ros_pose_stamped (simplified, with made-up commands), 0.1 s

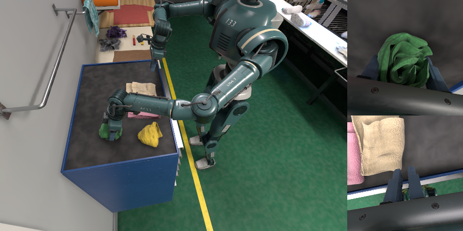R 441 -22 1076, 26 0 -97, -1 -100 0, 12. L 659 273 976, 34 -1 -94, -1 100 -1, 60. Base. Camera 494 732 1639, -15 -60 -79, -98 18 4
right_pose: {position: {x: 0.4410, y: -0.0222, z: 1.0764}, orientation: {x: -0.992, y: 0.003, z: -0.129, w: 0.001}}
right_gripper: {position: 0.0118}
left_pose: {position: {x: 0.6587, y: 0.2725, z: 0.9756}, orientation: {x: -0.008, y: 0.985, z: -0.004, w: 0.173}}
left_gripper: {position: 0.0595}
base: {forward: 0.0000, left: 0.0000, turn_left: 0.000}

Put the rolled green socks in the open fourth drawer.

left_pose: {position: {x: 0.6587, y: 0.2726, z: 0.9755}, orientation: {x: -0.008, y: 0.985, z: -0.004, w: 0.173}}
left_gripper: {position: 0.0565}
